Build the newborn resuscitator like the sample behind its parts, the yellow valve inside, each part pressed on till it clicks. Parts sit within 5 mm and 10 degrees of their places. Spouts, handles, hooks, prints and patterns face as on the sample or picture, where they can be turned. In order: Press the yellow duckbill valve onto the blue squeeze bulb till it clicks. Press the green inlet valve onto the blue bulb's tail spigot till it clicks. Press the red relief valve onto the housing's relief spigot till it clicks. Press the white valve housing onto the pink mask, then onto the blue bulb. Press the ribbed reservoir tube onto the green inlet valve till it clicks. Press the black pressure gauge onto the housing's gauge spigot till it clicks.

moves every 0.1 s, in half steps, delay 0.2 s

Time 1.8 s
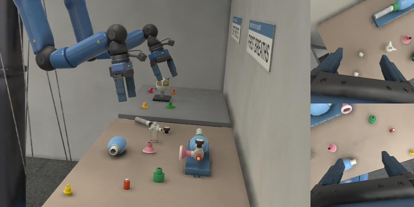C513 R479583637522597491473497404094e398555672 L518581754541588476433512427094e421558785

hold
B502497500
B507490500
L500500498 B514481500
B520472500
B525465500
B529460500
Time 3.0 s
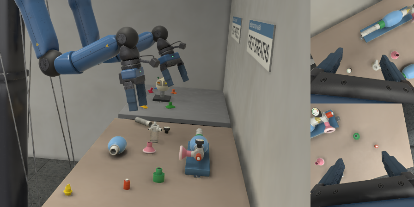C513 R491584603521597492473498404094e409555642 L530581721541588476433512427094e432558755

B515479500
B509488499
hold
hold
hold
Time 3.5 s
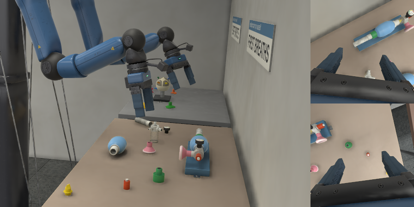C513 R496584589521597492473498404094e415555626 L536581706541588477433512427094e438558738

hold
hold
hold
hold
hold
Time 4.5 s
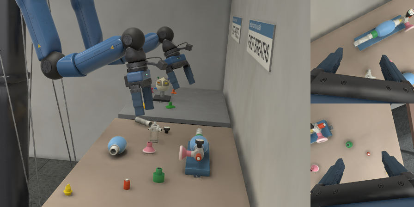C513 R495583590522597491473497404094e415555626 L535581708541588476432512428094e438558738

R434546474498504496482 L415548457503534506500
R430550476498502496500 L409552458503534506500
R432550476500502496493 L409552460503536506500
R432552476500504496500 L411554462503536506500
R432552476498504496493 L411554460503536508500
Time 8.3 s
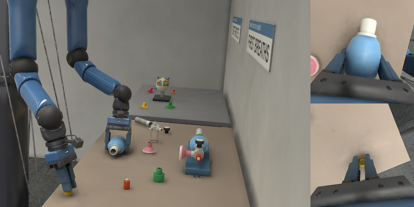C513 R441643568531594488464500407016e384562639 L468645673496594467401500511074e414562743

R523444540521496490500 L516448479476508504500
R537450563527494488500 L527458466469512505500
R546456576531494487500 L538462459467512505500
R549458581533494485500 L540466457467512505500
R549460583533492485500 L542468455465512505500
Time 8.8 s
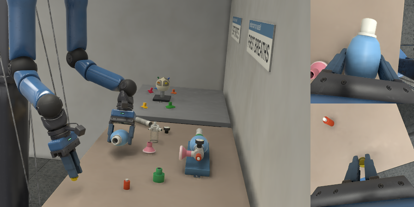C513 R445632576538593502467516407016e382562641 L471635669491587452402499518074e415562742

R549458583533492485500 L542466455465512505500
R547456582533494485500 L538466459467512505500
R547456582533494485500 L533468465472512504500
R547456582533494485500 L522480478482506502500
R547456580533494485500
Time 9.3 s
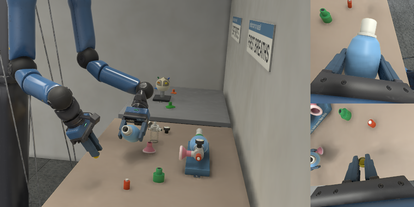C513 R459620598549581531477547415016e382562642 L482626657479567429404502529074e428560735

R547456580533494485500
R545456580531494485500
R545458582531494485500
R543466580531494485500
R536484569523496490500
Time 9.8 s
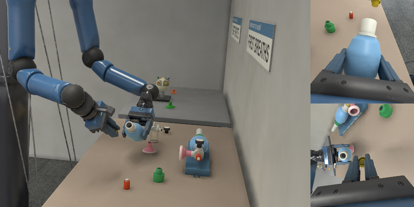C513 R472608620556561556490572432016e381562642 L485624654477561424405503531074e433559733

R525502554510498495500
R513506531
R503504510
hold
hold
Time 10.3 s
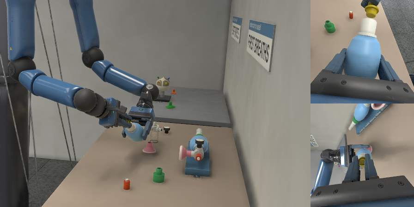C513 R480605636558546567498583444016e381562641 L485624654477561424405503531074e433559733

hold
hold
R505504506502500502500
R507506513
R507508515
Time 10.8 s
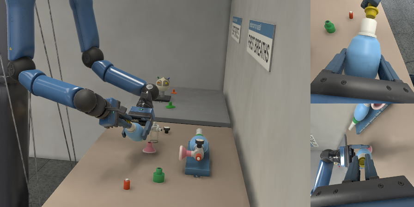C513 R481605636559546567498583444016e381562641 L485624654477561424405503531074e433559733

R505510514 L500498498
R503510514 L499496494
R502512518502498502500 L497492488498502498500
R502516526 L498486480496504498500
R503520532502498502500 L496482474
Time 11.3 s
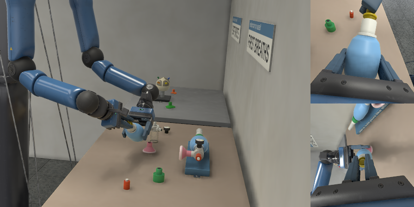C513 R482607639558546567498583444016e382562641 L485624655477561424405502531074e433559733

R503522532 L496482472
R502518526 L496484476
R502512520 L496486482
R501506512500500502500 L497490488
R501504508500500500500 L497494492498502500500
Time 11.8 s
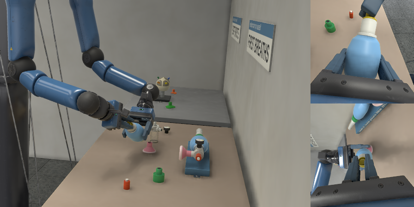C513 R482608640558546567497583445016e382562641 L485624654477562425405503532074e433559733

R502504504 L498496496
hold
R500502504 L496496496498500500500
L496496496
hold
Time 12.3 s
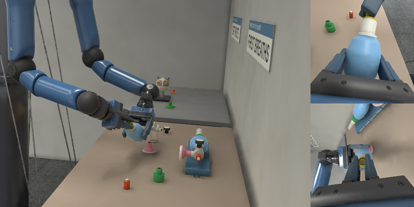C513 R482608640558546567497583445016e382562641 L485624654477562425405503532074e433559733

R502502504500500500525
hold
hold
hold
hold
hold
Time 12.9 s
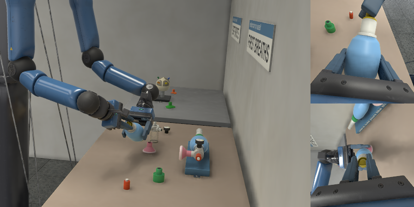C513 R482608640558546567497583445030e382562641 L485624654477561425405503531074e433559733

R498498498
R484488481498500500500
R471478463492500501500
R478482458482500502500
R491494459472498504503 L500500500502502498500
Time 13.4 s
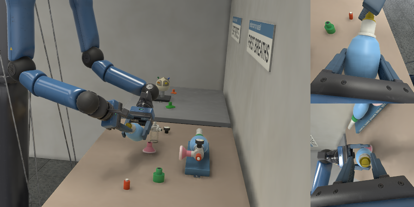C513 R481607639558547567497583444041e381562641 L485623654477561424405503532074e433559733

R511510463466498503500 L503500506505508488500
R527522464464498503506 L505498510510516477500
R537528465463498505500 L505500512512520473500
R541530465465498505504 L507500513512520473500
R543530466466498503500 L507500515512518473500
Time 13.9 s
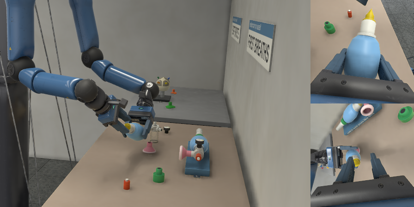C513 R480607628555564553496565424045e382562641 L485623655478566428408510538074e432559733

R543530466466498503503 L507498513513518471500
R543530466463498505500 L507498513513520471500
R545530464463498505503 L507498513512518475500
R545530464466498503500 L505498508507510485500
R543532466466500503500
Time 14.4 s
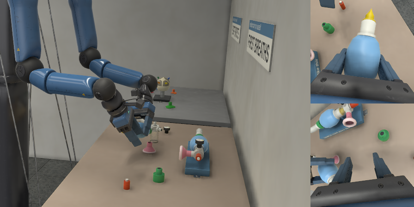C513 R492616618551581529496537407052e391561636 L488623658485579440422528556074e429560734

R543536468464500503500
R541538471468498503500
R532544479480498502500
R523546488490500501503
R512530495
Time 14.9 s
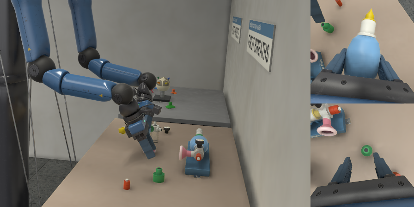C513 R504626609547588502497505400055e403559633 L488623659488582443427532561074e428560734

hold
hold
L498498500
hold
hold
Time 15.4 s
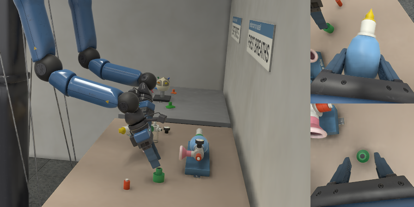C513 R508632607547588499497500400058e407558632 L488623659488582443427532560074e428560734

hold
R506526499
R512552497
R514558499
R512548499500500498467
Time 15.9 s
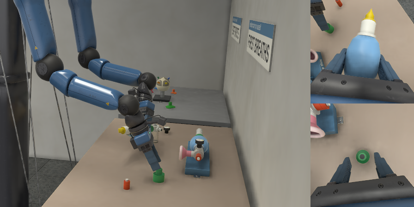C513 R509636607547588499496500400058e409558632 L488623659488582443427532560074e428560734

R506528501
R502510500
R500502500
hold
hold
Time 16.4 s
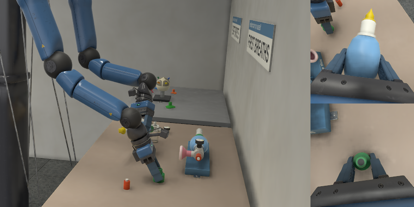C513 R511645606548588499496500400039e416555629 L488623659488582443427532560074e428560734

hold
hold
hold
hold
R498476502500498504500 L503498506505510488500
R499452508501494508500 L507498511512518477500
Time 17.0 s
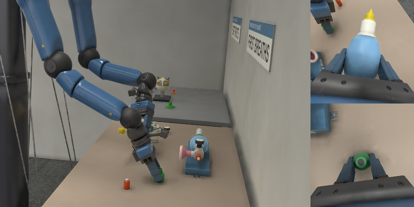C513 R511645606547588499496500400039e417555629 L488623659488582443427532560074e428560734

R501444532503488512500 L507498513514518473500
R503446558504484518500 L507496515512518473500
R506446573504482522500 L509496515513520471500
R507448577506480523500 L511498513513520471500
R505450577506480523500 L509498513512520473500
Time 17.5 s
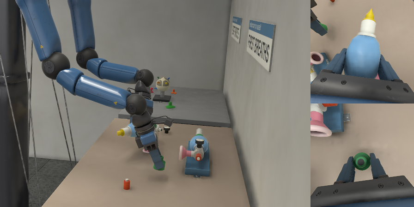C513 R511634613539592504504502400039e415556631 L490623662497588452443538573074e426560735

R505450577506482523500 L509496511512520473500
R505450577506482523500 L509494511512518473500
R505448577506480523500 L509494513512518473500
R505448577506480523500 L509496513512520473500
R505448577506482523500 L509494511512520473500
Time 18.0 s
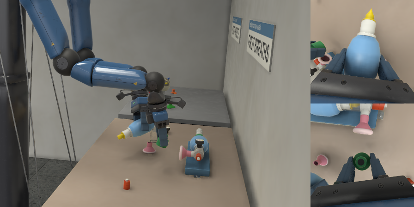C513 R513620634517598514521510403039e424552635 L493622665513591462469541586074e422561737

R503448577506482523500 L509494511512518473500
R504448575506480521500 L509494511513518471500
R504448575506480521500 L509494513513520471500
R504448573504482522500 L509494511512520473500
R502450572504482522500 L509494511512518473500
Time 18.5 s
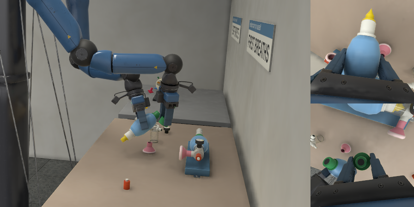C513 R514606655493598520535521409039e439543641 L495621668531590468496535594074e417561740

R498458568506482523500 L507494511510518475500
R486482549505486516500 L505494506505512484500
R478504528
R483510511502498502500
R494502501
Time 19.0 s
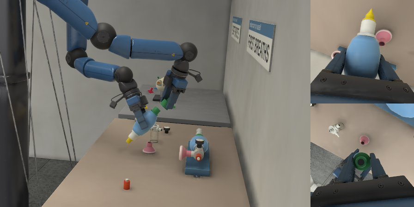C513 R514595673471593521545533417039e453529650 L498619671546584470518524595074e413562744

hold
hold
R496496502499498494500 L500500500
R492494501497498490500
R486500499
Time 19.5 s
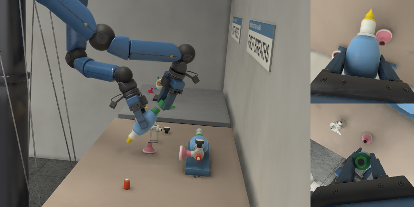C513 R512596675470593522545534417039e452530650 L498619671546584470519524595074e413562744

R486508499500498498500
R486514499
R488516499500500500500 L502498500
R482524498 L506494499500500498500
R474532498500500504500 L508488499
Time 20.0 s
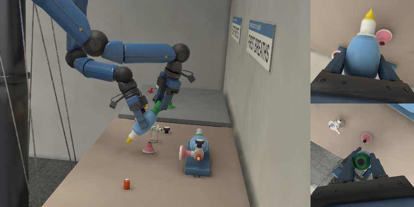C513 R509597675474594520548531418039e446536650 L497619671546584470519524595074e413562744

R466540495497498508500 L516472495497498494500
R464542495497498508500 L523464492
R464542495 L527460490495498492500
R466538495 L527462490
R476524498497500506500 L519474494497500492500
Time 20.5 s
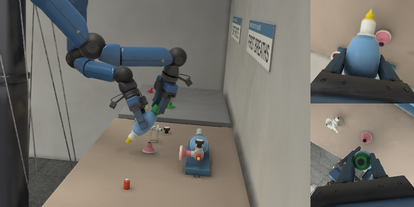C513 R507601675474594520548531418039e443538650 L497620671545584471518523596074e413562743

R486512499498500504500 L510482497499500494500
R490506499500500504500 L504490500500500496500
R496502500 L502496500500500498500
R496502500500500502500 L502498500
hold
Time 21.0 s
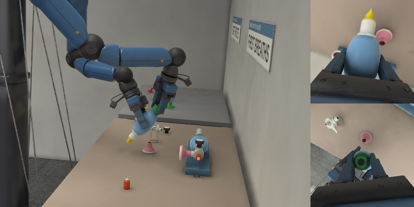C513 R506601674475595520548530418039e442539650 L498619671546584470518524595074e413562743

hold
hold
R496500500500500504519
hold
hold
R498502500500500502500
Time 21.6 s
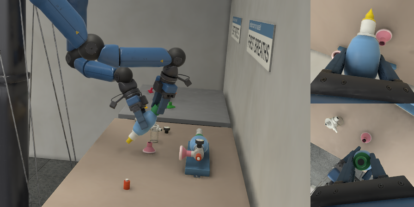C513 R506601674475595520548530418039e442539650 L498619671546584470518524595074e413562743

hold
R500498500
R502482496
R511458491500498498500
R512450475497492494500
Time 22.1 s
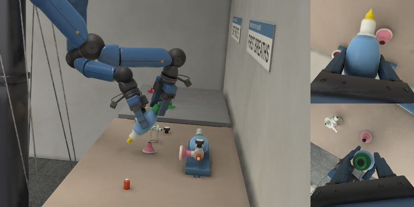C513 R506602674474594520548531418058e443539650 L498619671547583470518524595074e413562743

R508460449493482487500
R501482424493476483496 L507492513498498502500
R492506409492474481500 L521480532492492505500
R484524402489472485494 L525478536490490505500
R480530402487472487500
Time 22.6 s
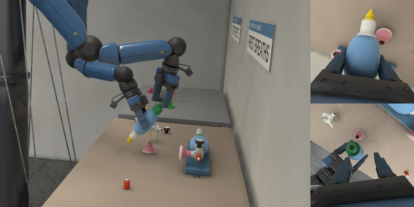C513 R508592664481597514560523423058e440541646 L499618672546583470518524595074e413562744

R478534404487472489500 L504496504
R476540408485470489500 L500498500500500500500
R474542409485470491496
R471544411484470495500
R471546413482470496500
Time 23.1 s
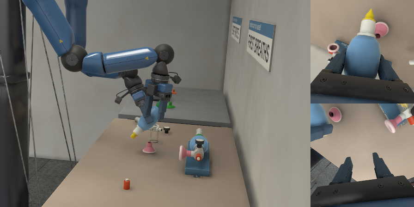C513 R502601637492600499580506441052e428550639 L502615677546583468513529595074e412562744

R471546417482470496500
R471546419482470498495
R471546421482470500500
R468546423482470504500
R468546423482470504500
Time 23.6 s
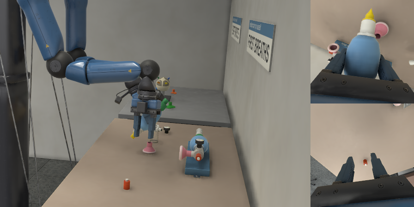C513 R494613613498598482594496466043e416555635 L502615677546583468513529595074e412562744

R472546427481470506497
R474546432483470509500
R479548442487476507500
R485550459492488503500
R494538477496496500500
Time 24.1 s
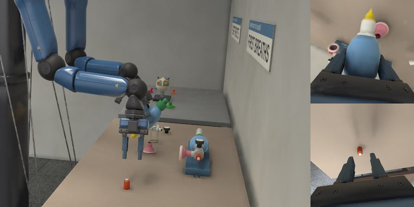C513 R486627593500594466600499495040e410557633 L502615677546583468513529595074e412562744

R499518492
hold
R498498502500500500500
R498498502
R500512500
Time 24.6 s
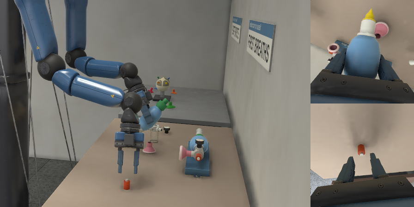C513 R484635587501593462600500501040e410557632 L502615677546583468513529595074e412562744

R501532494
R499542492
R499542494
R500532496500498500460
R500518498
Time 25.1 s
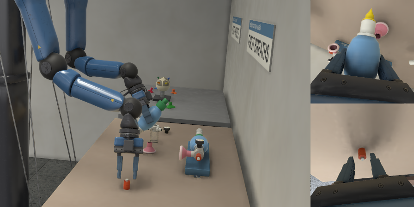C513 R483641586500593463600500501040e413556631 L502615677546583468513529595074e412562744

R500504498
hold
hold
hold
R500500500
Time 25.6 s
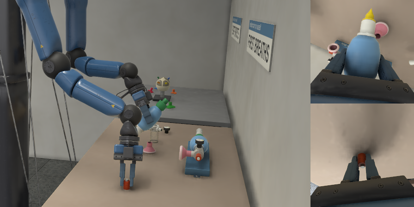C513 R484645585501593463600500502020e415555629 L502615677546583468513529595074e412562744

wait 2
R500478500 L500480500
R500456500 L500464500
R498444502 L498474500
R498444502
R500464500 L500498500
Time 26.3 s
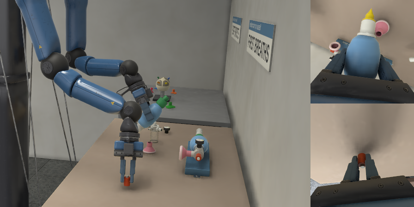C513 R484641585501593463600500502020e413556630 L502612677546583468513529595074e412562744

R500488500
hold
hold
hold
hold
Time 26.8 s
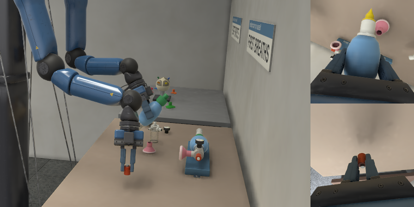C513 R483633585501593463600500502020e410557631 L502611677546583468513529595074e412562744

B500501503
B501507513
B503515527
B504523540
B504530551
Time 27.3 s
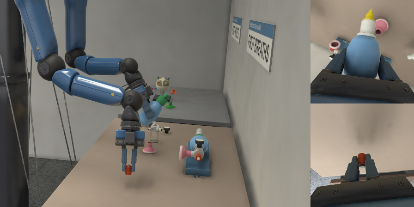C513 R485633587501593463600500504020e411557633 L503610679546583469511529595074e412562746

L503500510 B504535561
R499496506 B504539568
B504540571
B504541572
B504539571
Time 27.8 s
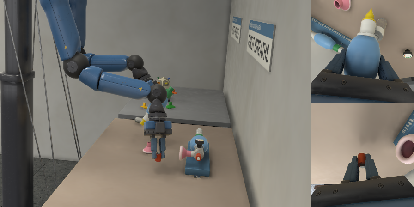C513 R512633628509593464597500524020e430557657 L510611721551583479492529595074e407562767

B503537567
B503533560
B503528550
B503521538
B502513525
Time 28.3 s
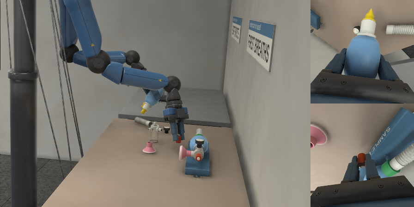C513 R532633685518593467588500548020e445557692 L506611775555583493467530590074e394562793

B501506511
hold
hold
hold
hold
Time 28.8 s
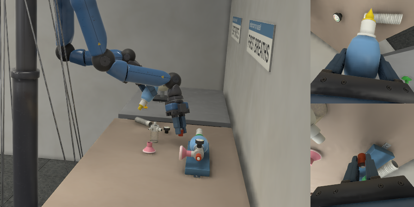C513 R535633704521593468583500555020e448557703 L501610791556583497460530587074e389562800

hold
hold
hold
hold
hold
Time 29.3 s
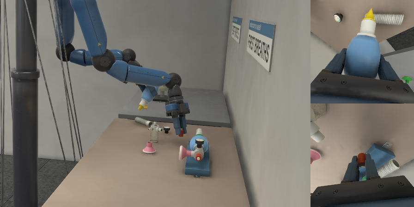C513 R535633704521593469583500555020e448557703 L501611791556583497460529587074e389562800

R475482510500494500500
R450464524498490498500
R431452534498486498500
R421446537498484498500
R416446539496482500500
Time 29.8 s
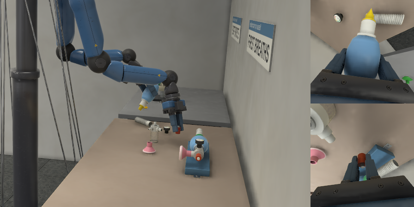C513 R530629706522592469581500559020e441559702 L502611791555583498460529587074e389562800

R421454535496482500500
R439482527498486500500
R458510518500492500500
R479514510500496500500
hold
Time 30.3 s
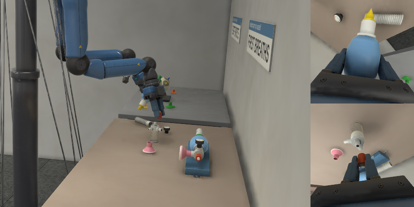C513 R509618716528591471571500570020e422562697 L501610791556583497460529587074e389562800

R500500502
hold
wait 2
R498506502
R498516502
R498518502
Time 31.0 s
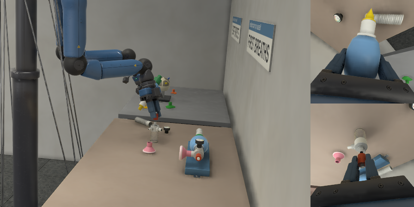C513 R507619717529591471570500572020e420562696 L501610791556583497460529587074e389562800

R500518500
R498522498
R498526496500500502500
R499536494500500504500
R497544490501500506500
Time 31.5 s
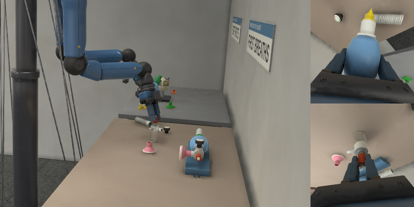C513 R506624718529591471570500572020e420562696 L501610791556583497460529587074e389562800

R497540490
R497536490
R497526494500500504500
R498516496498500502500
R498508498
